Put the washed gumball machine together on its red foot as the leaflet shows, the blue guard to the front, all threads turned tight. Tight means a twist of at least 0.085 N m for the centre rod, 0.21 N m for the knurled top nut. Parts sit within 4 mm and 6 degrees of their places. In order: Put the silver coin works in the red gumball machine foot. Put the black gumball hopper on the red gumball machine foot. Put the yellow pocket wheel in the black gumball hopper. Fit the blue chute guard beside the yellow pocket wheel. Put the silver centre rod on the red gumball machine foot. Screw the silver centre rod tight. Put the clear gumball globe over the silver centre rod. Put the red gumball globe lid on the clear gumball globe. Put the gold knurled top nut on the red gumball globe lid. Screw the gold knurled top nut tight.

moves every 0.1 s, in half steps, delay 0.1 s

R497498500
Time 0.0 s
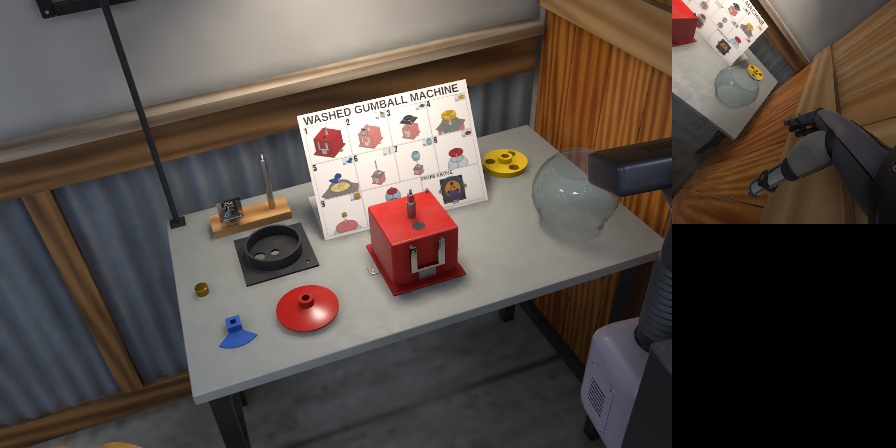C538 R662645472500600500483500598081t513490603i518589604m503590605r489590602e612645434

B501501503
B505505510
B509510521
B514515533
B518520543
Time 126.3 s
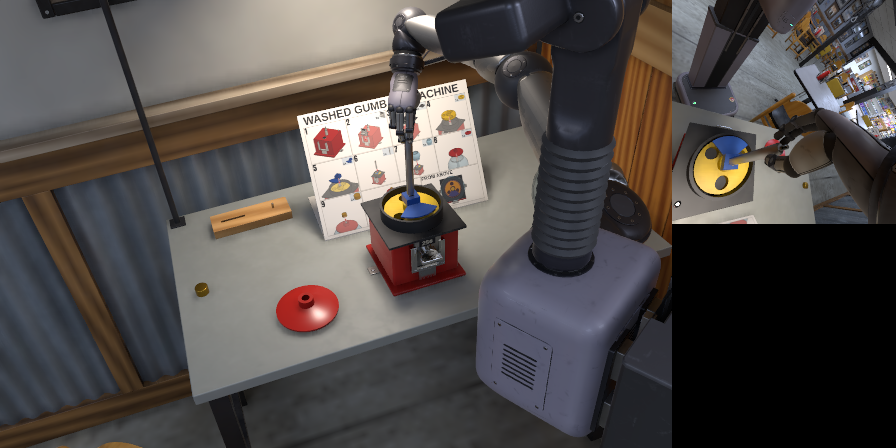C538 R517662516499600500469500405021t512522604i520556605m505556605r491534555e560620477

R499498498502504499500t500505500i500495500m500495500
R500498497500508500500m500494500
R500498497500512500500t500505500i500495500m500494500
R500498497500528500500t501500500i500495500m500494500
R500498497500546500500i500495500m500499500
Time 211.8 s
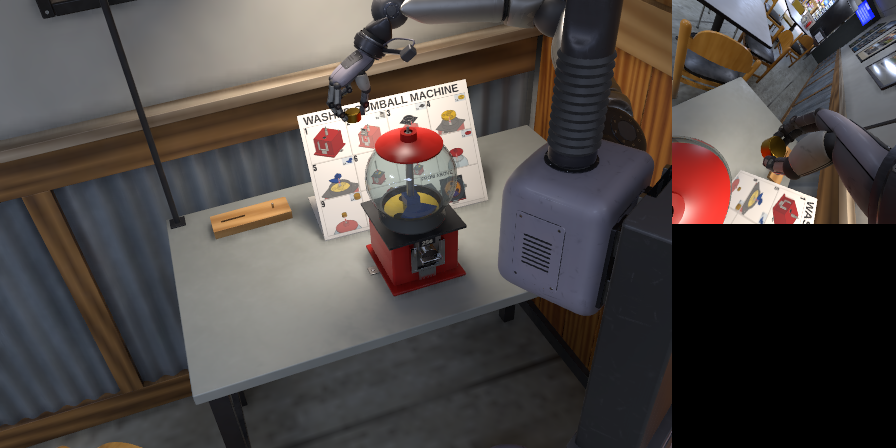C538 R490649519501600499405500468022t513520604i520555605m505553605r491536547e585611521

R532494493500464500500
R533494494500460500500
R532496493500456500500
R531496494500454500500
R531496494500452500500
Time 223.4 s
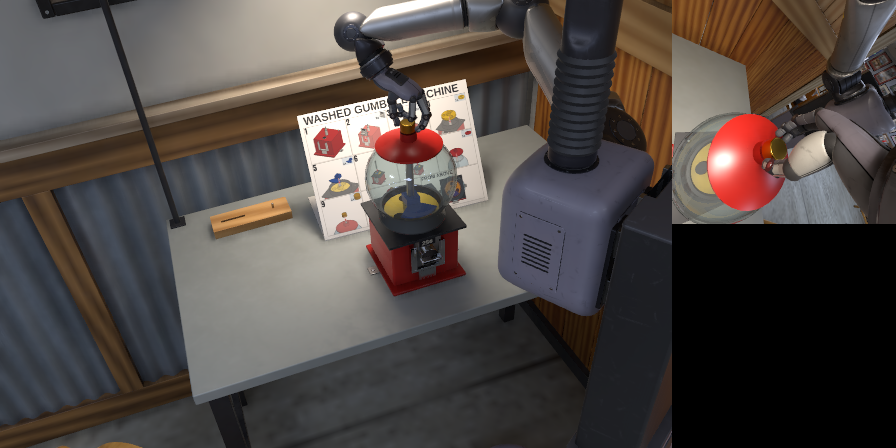C538 R517656516500600499587500450034t512516604i520562606m505562605r491534555e567607515

hold
R499500496500502500500t500505500i500494500m500495500
R499500496500504500500
R499500496501508502500t500505500i500494500
R499500496503512500500t500499500i500493500m500495500
R502498496503526500500i500498500m500495500
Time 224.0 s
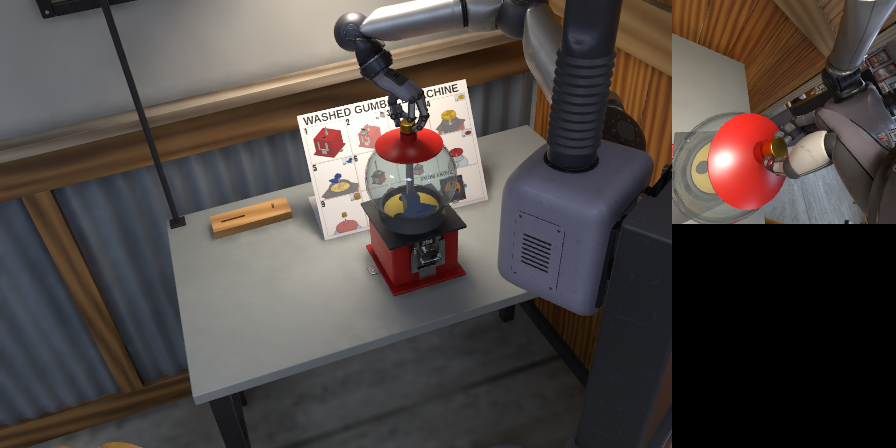C538 R517656516500600500585500447026t512519605i520557606m505558605r491534555e567607515

R502498496500546500500
R500498497500584500500t501502500i500496499m500500499
R500500497500616500500t501509498i500494498m500499499
R500498497500638500500t502514497i499492498m500496498r500500497
R500498497498646501500t501513497
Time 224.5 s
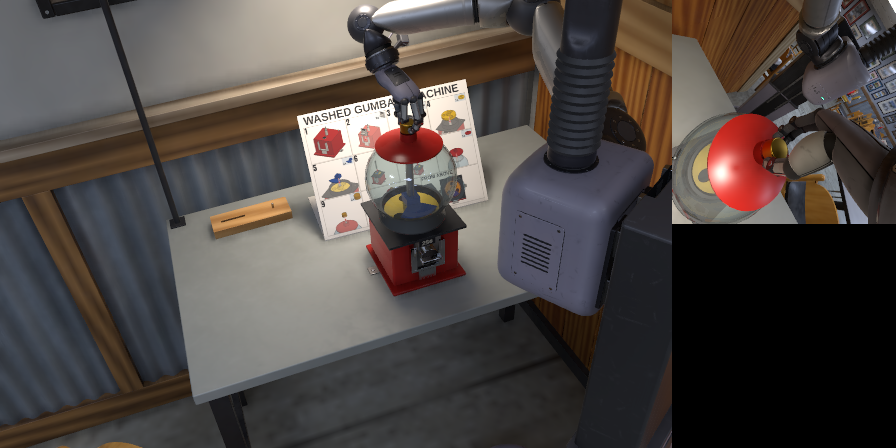C538 R517657516500600501548501412023t512519604i521554605m505556605r491534555e572607517

R500498497498648501500
R500496497498650501500t502512497i499493498m500494498r500500498
R500498497500650500500t503514497i499492498m500493498r500500498
R499498496500650500500t503515496i499491497m499492497r500500498
R499498496501648502500r500500498
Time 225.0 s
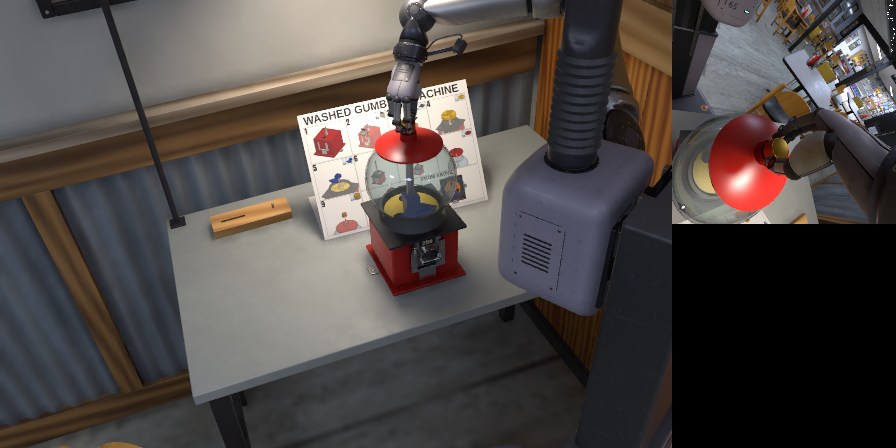C538 R517657516501600501445501416022t512520604i521553606m506556605r491534551e595605517

R501498494501644502500i498491497r500501498
R502498496501626502500r500501498e562466449
R502498496500606500500e550500479
R502496496501590502500e538528506
R502496499501588502500t504514497m500491497r500501498e521518507
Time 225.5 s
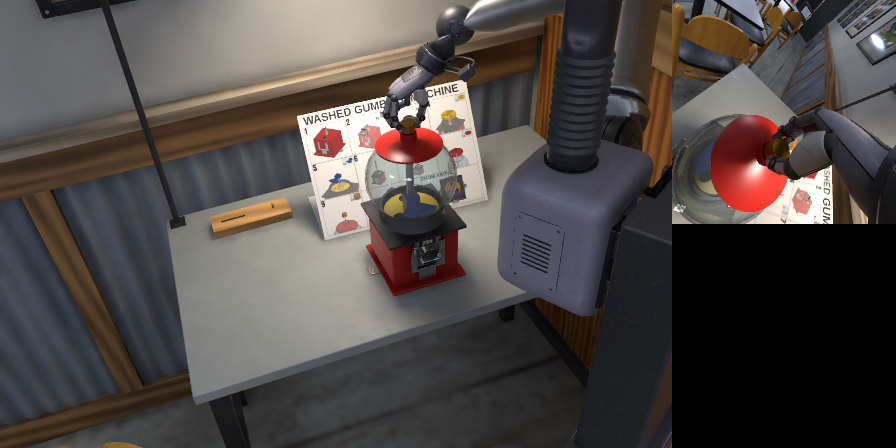C538 R516657515501600499400501494021t511521604i520553605m504556605r491535548e611598507

R502496496503596500500e499492496
R502496496503604500500e477464480
R502498496502618499500e451454480
R502498496502632499500e425462495
R502498496502644499500e399480513
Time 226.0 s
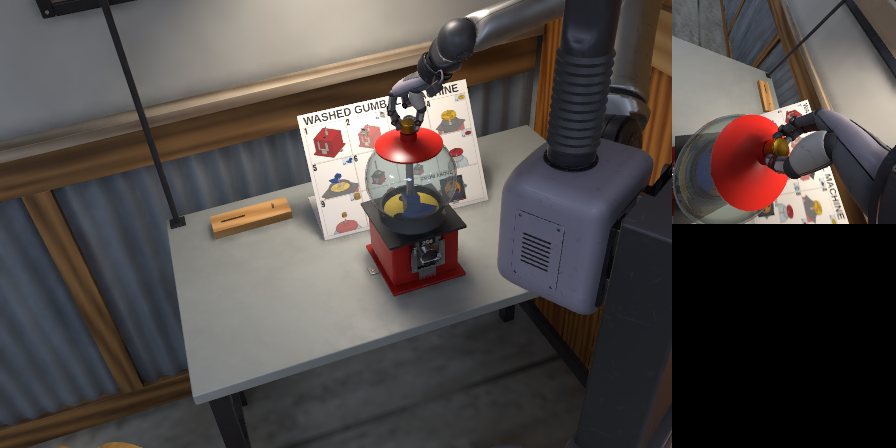C538 R516657516500600499422501563021t512522604i521554606m504557605r491536547e610596506

R502496496504648499500e378474504
R502496496503650498500
R501496494503650498500e365460461
R501498494503650498500
R502498493502650499500
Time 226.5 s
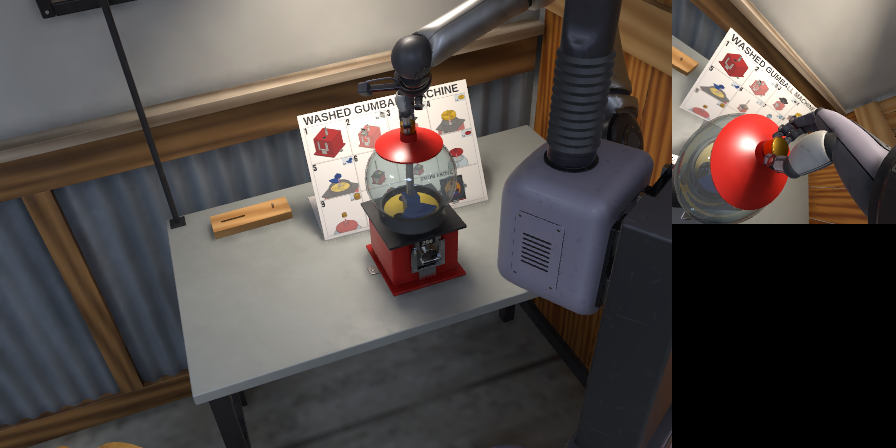C538 R516657516499600499518501598021t514522604i521554606m504556605r491536547e587589504

R502498493500650497500
R502498493500648497500e397492446
R501498494500626497500t499513496i498489497r500501500e411488438
R499496493502596499500e429486436
R499496493502558499500
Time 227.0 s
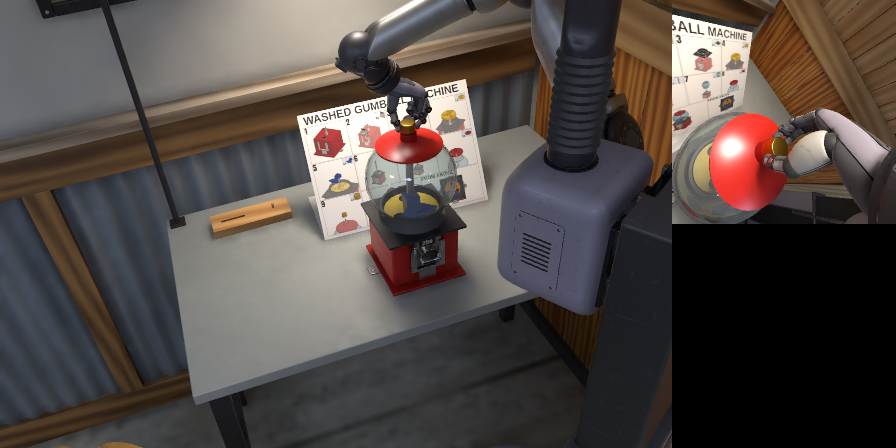C538 R517657517500600500594500535021t514521604i521554606m504555605r491536547e564586494

Re477498474
hold
hold
hold
R499498496500500500500
hold
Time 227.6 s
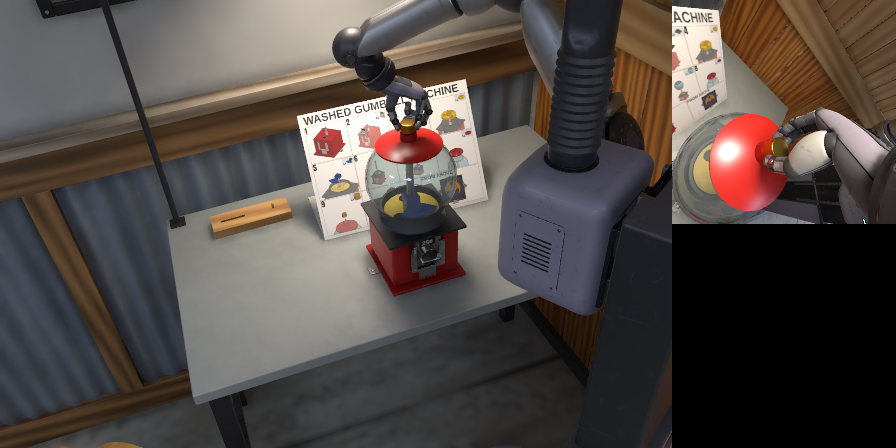C538 R517657517500600501599500517021t513521604i521553606m504555605r491537547e559586489

hold
hold
hold
R499498496500500500500
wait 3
R498498494499494498500t500509498i499495498m501495498
R498496491499486498500t500502500i500499500m500499500e496494485
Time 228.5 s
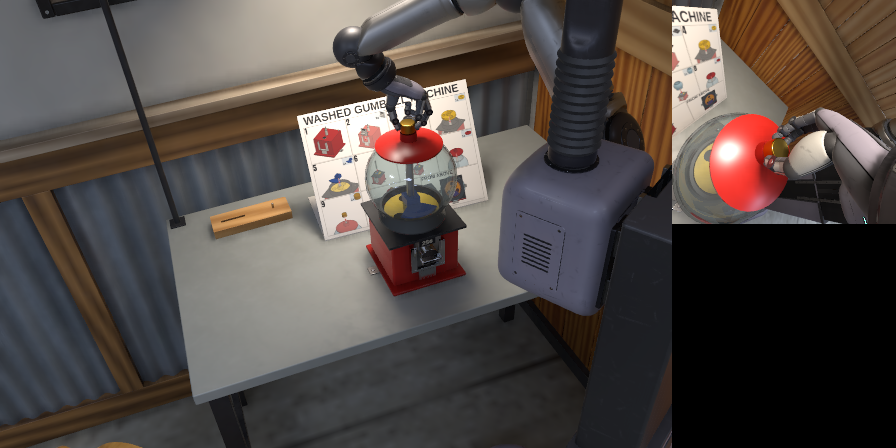C538 R517657517499600501599501516021t513520604i521553605m504555605r491537547e559586489

R498496491499466498500t500499500i500501500m500501500e505488481
R498496491502444499500t500497500i500502500m499503500e518482481
R498498494502410499500t499496500i500503500m500504500e541476488
R499498496500380500500t499495500i499506500m500505500r500499501
R498498497500360500500t499498500i499507499r500499504e588472502
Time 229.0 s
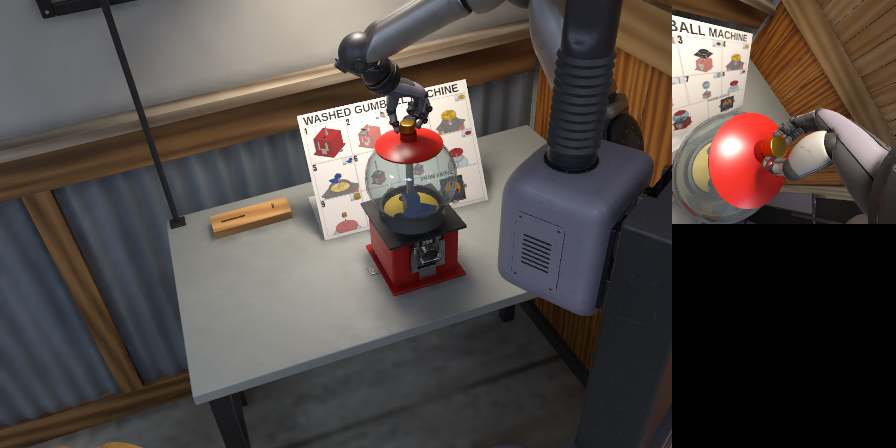C538 R517657516500600500586500551029t513517604i521558606m504559605r491537547e561583486

R499498496500354500500t500501500e608480517
R501498494502352499500i499502499m501501500r500499504e627512565
R501500494500352500500t500501500r500499504e645560620
R499500496500352500500i500499500r500499504e653618657
R498498501501352502500r500499504e648648643
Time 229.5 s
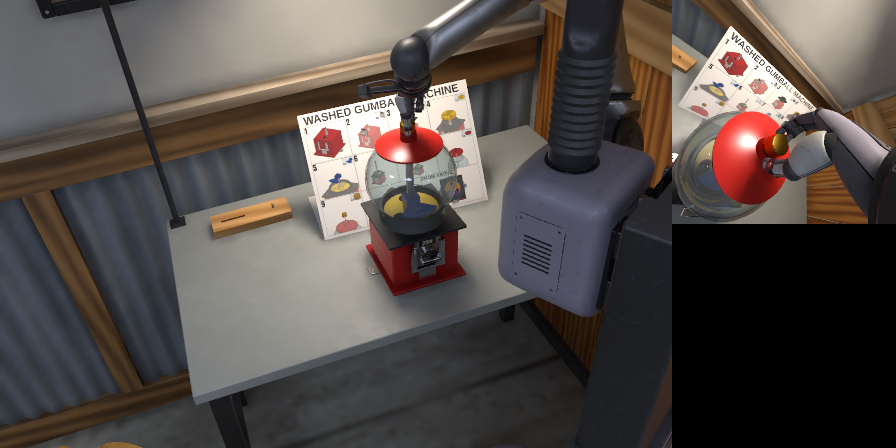C538 R517657515501600499497501600034t513516604i520564605m505563605r491535552e584582495

R500498503501354502500i500498500
R501496502501354502500
R500498497501360502500e586612539
R502500499501364502500
R500500500501368502500
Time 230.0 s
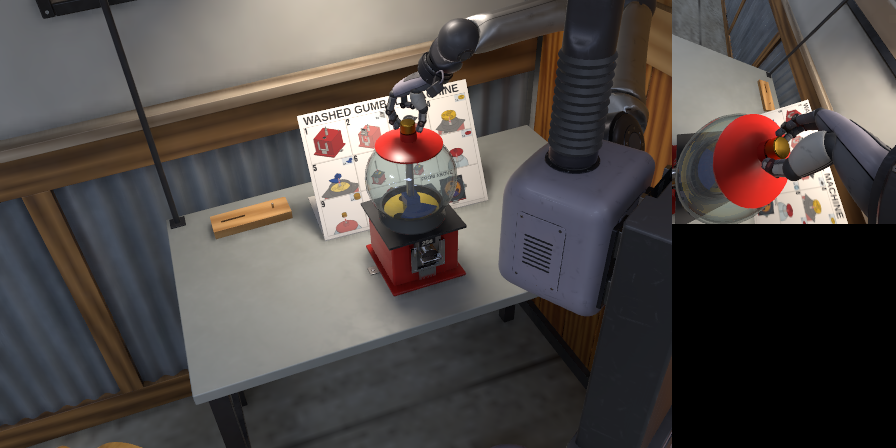C538 R517657515500600499412501547033t513516604i520562605m505562605r491534556e611610515

R500500503503366500500
R500498500503362500500
R500498500501358502500
R499498498500354500500
R496498498498350501500
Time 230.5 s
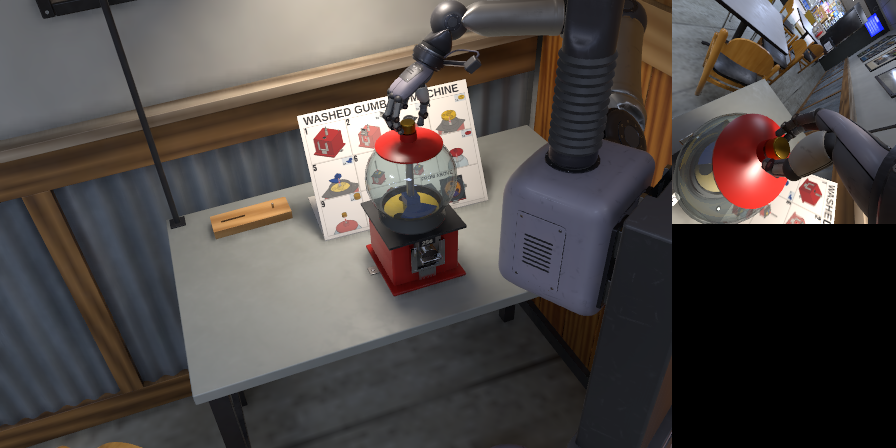C538 R517657516501600501412501453033t513516604i520562605m505562605r491534556e610619520

R496498498498350501500
R496498495498350501500e379496514
R498498497498350501500
R499500496500350500500
R499500498500350500500e388480481
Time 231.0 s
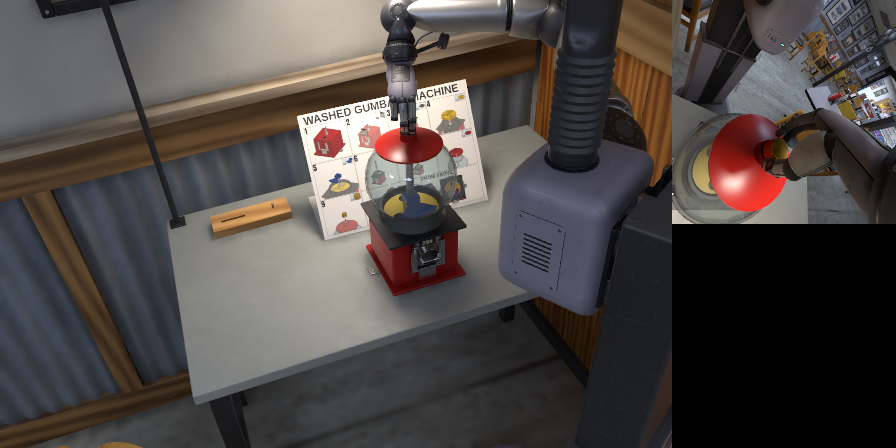C538 R517657516500600500501500400033t513516604i520562605m505562605r491534556e588617524

R499498496500350500500e402452462
R499496496500368500500e423436451
R500496497502398499500
R502496499502434499500e472466471
hold
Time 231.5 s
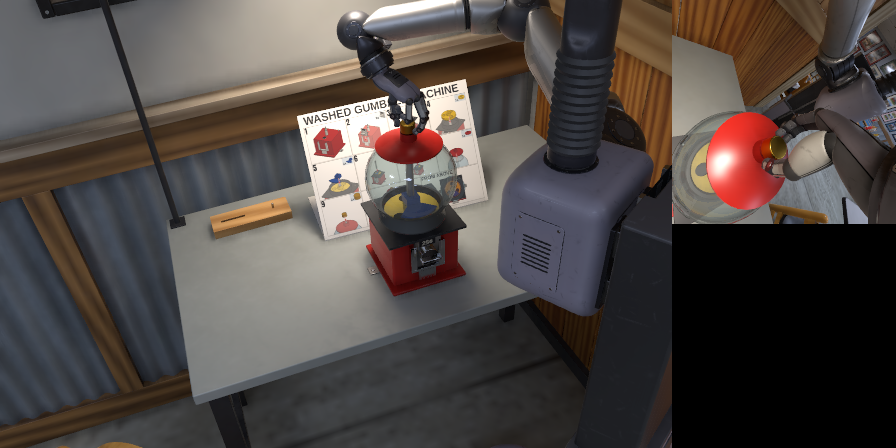C538 R516657516500600500581500442033t513516604i520562605m505562605r491534556e568609517

hold
R500500497
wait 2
R500498497500502500500t500504500i500497500m500496500
R500498497500504500500t500505500i500496500m500495500
R499498498500508500500i500496500m500495500
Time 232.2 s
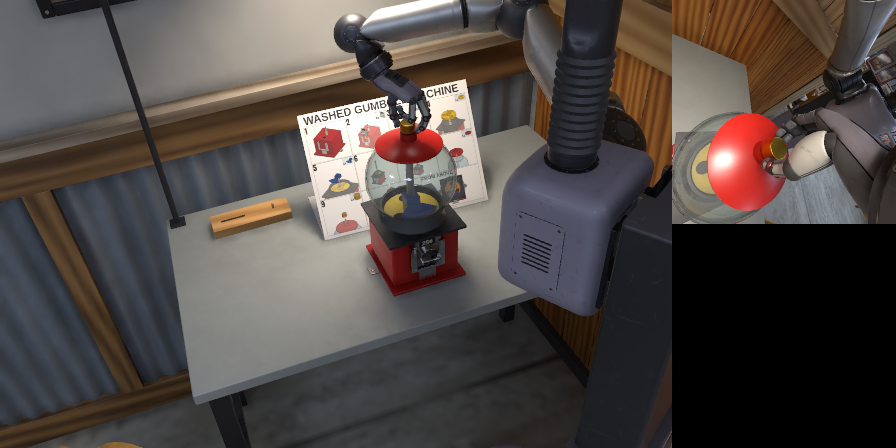C538 R517657516500600500586500450032t513517604i520561605m505561605r491534556e567607515

R500500497500512500500t500499500i500496500m500495500
R500498497500526500500t500499500i500496500m500495500
R502498496500546500500i500496500m500499500
R500498497501582502500i500496500m500501500
R500500497501616502500t501507499i500499500m500497499
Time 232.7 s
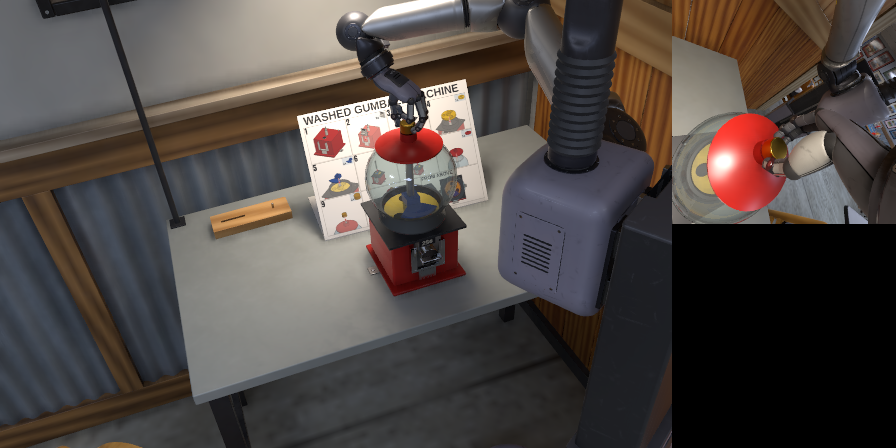C538 R517657516500600500579500438026t512517605i520556605m506556606r491534556e568607516

R500500497501638502500t501513497i499497499m499493497r500500497
R500498497498648501500t501514497i499496498
R500498497498650501500t502513497i499494498m500493498
R502496496498650501500t503514497m500493498r500500498
R501496494498648501500t503515496i499493498m500492497r500500498
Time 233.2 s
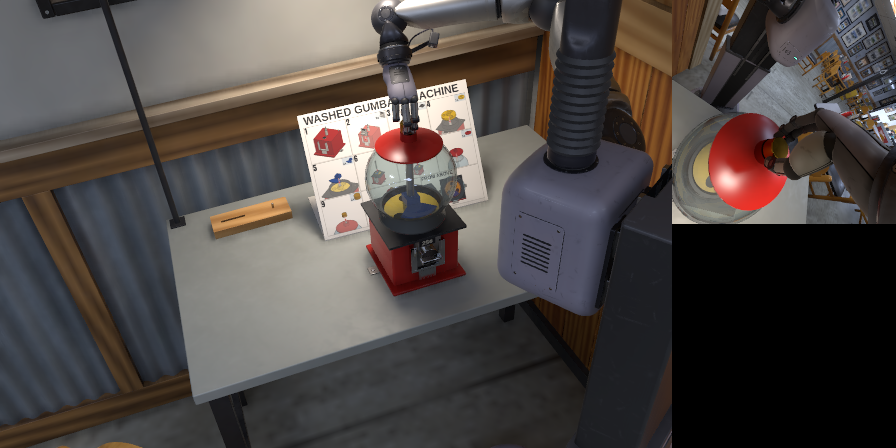C538 R517657516500600501497501400023t511520604i520555605m505555605r491534553e585606518

R501498494498648501500r500500498
R501498494498648501500t503514497r500500498
R501496494500646503500e578444431
R502496493501628502500t504514497r500501498e558458444
R502498493501606502500e546492474
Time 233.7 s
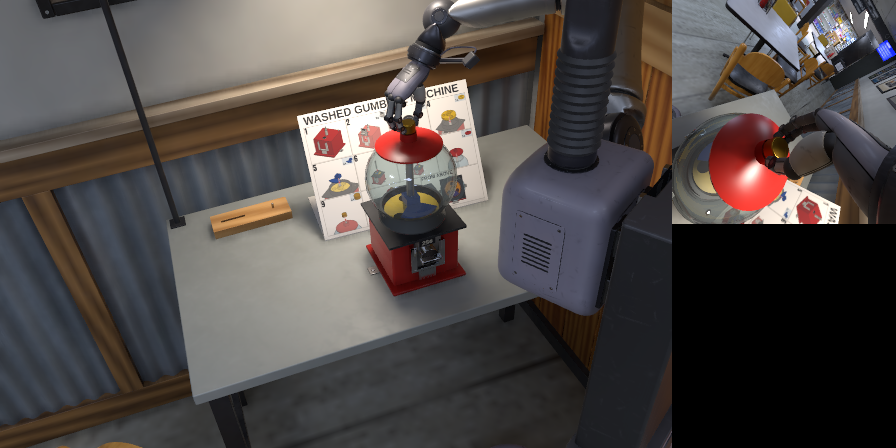C538 R517657516501600500410501456022t511521604i520555605m505555605r491534550e607601511

R502498493500590500500e534518498
R501496494501588502500m500491497r500501498e519516505
R501496494501596502500e499494496
R499496493503604500500e478466482
R499498493502618499500e452456481
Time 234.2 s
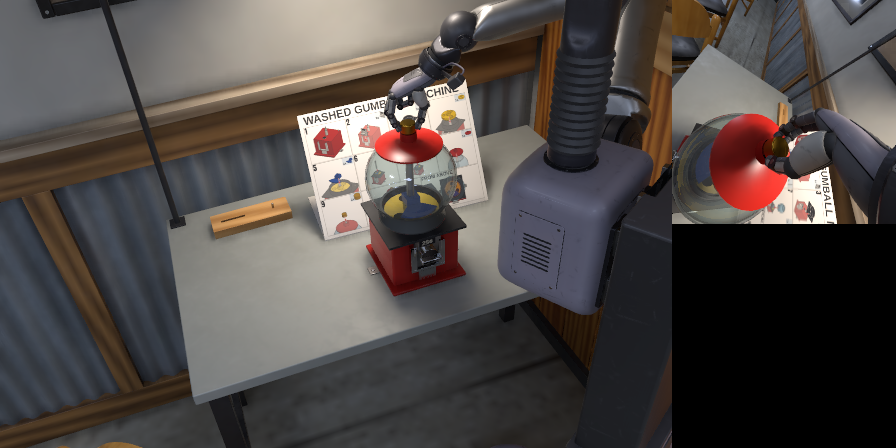C538 R517657516500600499404500527022t511521604i520556605m505556606r491536548e613600508

R499498493502632499500e425464495
R501498494503642500500e400480512
R499498496503648500500e381474504
R499498496503648500500
R498498494502650499500e365460461
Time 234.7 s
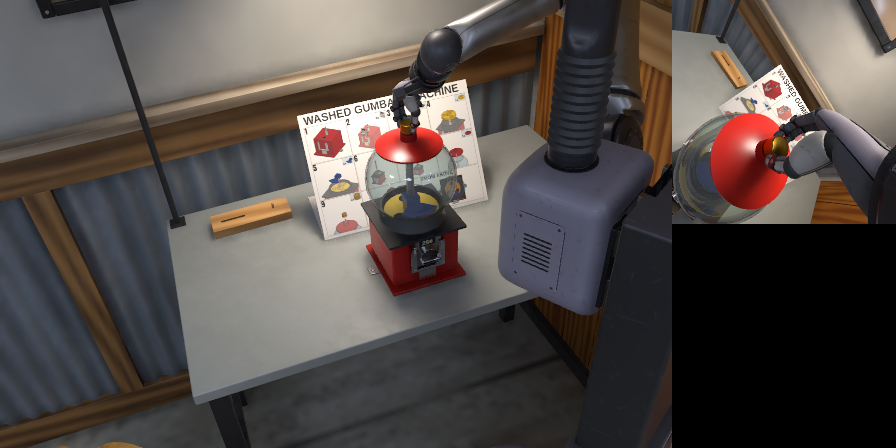C538 R517657516500600499465501594022t512522604i520556605m505556606r491536547e598593507

R498498494503650498500
R499498496502650496500
R499498496500648497500
R501498494500648497500e399494449
R499498496502626499500e413490438
